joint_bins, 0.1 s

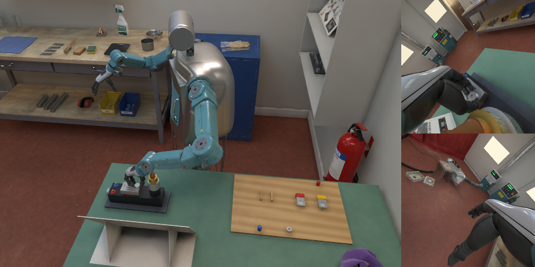R joints 29 47 -16 118 40 -90 30, 472 -315 249, 0 0 -100, 100 0 0, 96, tips 15 -12 123, 21 106 124, 4 106 125. L joints 54 81 -84 115 68 -28 3, 377 329 120, -1 1 -100, -80 60 1, 27, tips 15 -26 125, 24 -67 126, 6 -68 126. Torso joints 450. Base. Camera 338 1417 1283, -19 -75 -64, -97 25 -1

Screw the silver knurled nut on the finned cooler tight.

128 128 128 128 128 128 128 255 128 128 128 128 128 128 128 128 128 128 128 128 128 128 128 128 71 128 128 128 128 128 128 128 128 128 128 128 128 128
